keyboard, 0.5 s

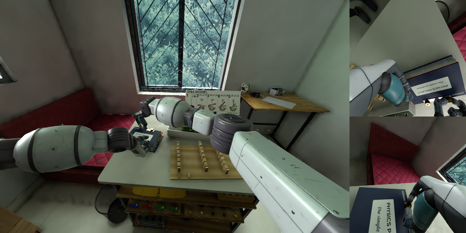R -235 518 673, 1 100 0, -65 1 76, 5, tips 24 40 133, 26 77 136, 8 54 93. L -168 495 523, 25 25 94, -19 -94 30, 0, tips 22 -43 153, 24 -72 155, 9 -54 93. Base. Head 0 32. Camera 572, 0 53 85, 100 0 0

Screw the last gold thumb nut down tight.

R> d2 s2 e29 x5 thumb 2 19 -9 index 3 -16 -9 middle 0 0 -8 L> z8 index 0 -2 0
